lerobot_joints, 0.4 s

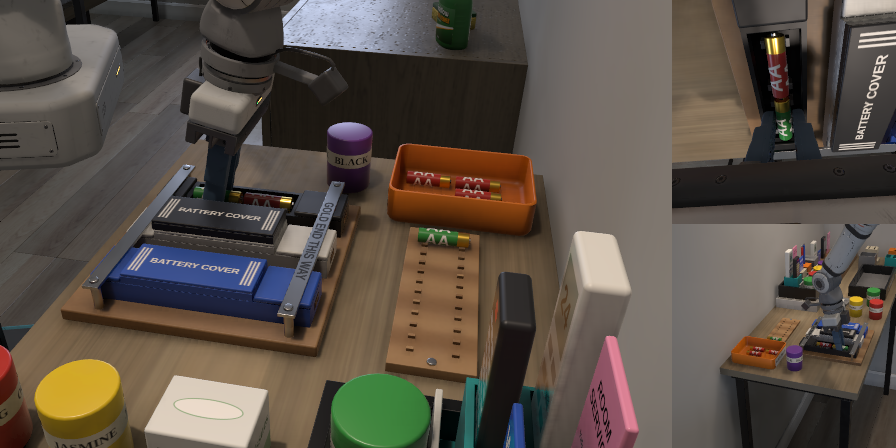R joints 47 29 118 -8 44 -21, 327 -322 40, -20 7 -98, -33 -94 0, 17. Torso joints 450. Camera 350 -929 376, 14 83 -53, 99 -15 2
{"j1.pos": 47.3, "j2.pos": 29.3, "j3.pos": 118.3, "j4.pos": -8.2, "j5.pos": 43.6, "j6.pos": -21.4, "grip.pos": 16, "t1.pos": 450.4}

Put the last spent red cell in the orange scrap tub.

{"j1.pos": 47.2, "j2.pos": 26.9, "j3.pos": 117.6, "j4.pos": -6.3, "j5.pos": 44.1, "j6.pos": -22.9, "grip.pos": 13, "t1.pos": 450.7}
